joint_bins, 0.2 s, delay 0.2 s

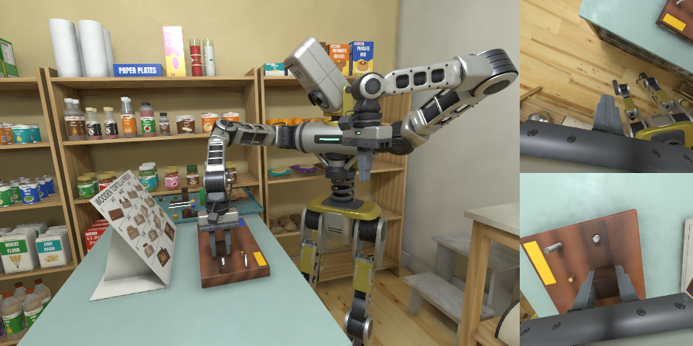R joints 100 21 -126 71 -68 64 -10, 539 -157 61, 0 0 -100, 77 -63 0, 30. L joints 142 45 -125 112 -57 84 25, 380 200 287, 0 0 -100, -48 -88 0, 0. Torso joints 458. Base. Camera 1051 383 439, -78 -59 -20, -59 80 -4

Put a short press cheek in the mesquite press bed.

128 128 128 128 128 128 128 45 128 128 128 128 128 128 128 0 128 128 128 128
